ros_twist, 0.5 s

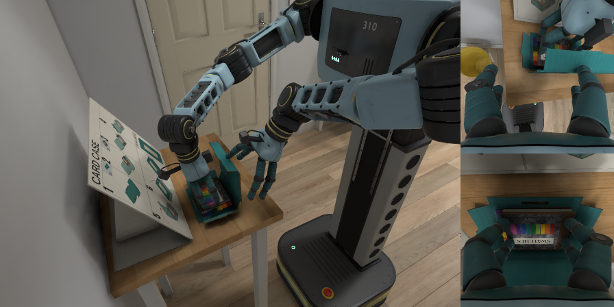R 527 -62 37, -16 1 -99, -3 -100 0, 80, tips 19 -48 131, 19 48 131, -19 48 132, -19 -47 131. L 434 23 124, 49 -22 -84, -3 -97 23, 112, tips 18 67 131, 19 -66 131, -19 -66 131, -19 66 131. Base. Camera 647 483 572, -29 -75 -60, -91 41 -8

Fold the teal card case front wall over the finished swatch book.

right_twist: {linear: {x: 0.000, y: 0.000, z: 0.000}, angular: {x: 0.00, y: 0.00, z: 0.00}}
right_gripper: {position: 0.079}
right_thumb: {thumb_x: 0.000, thumb_y: 0.000, thumb_z: 0.000}
right_index: {index_x: 0.000, index_y: 0.000, index_z: 0.000}
right_middle: {middle_x: 0.000, middle_y: 0.000, middle_z: 0.000}
right_ring: {ring_x: 0.000, ring_y: 0.000, ring_z: 0.000}
left_twist: {linear: {x: 0.036, y: -0.001, z: 0.000}, angular: {x: 0.00, y: 0.00, z: 0.00}}
left_gripper: {position: 0.112}
left_thumb: {thumb_x: 0.000, thumb_y: 0.000, thumb_z: 0.000}
left_index: {index_x: 0.000, index_y: 0.000, index_z: 0.000}
left_middle: {middle_x: 0.000, middle_y: 0.000, middle_z: 0.000}
left_ring: {ring_x: 0.000, ring_y: 0.000, ring_z: 0.000}
cmd_vel: {linear: {x: 0.000, y: 0.000}, angular: {z: 0.000}}
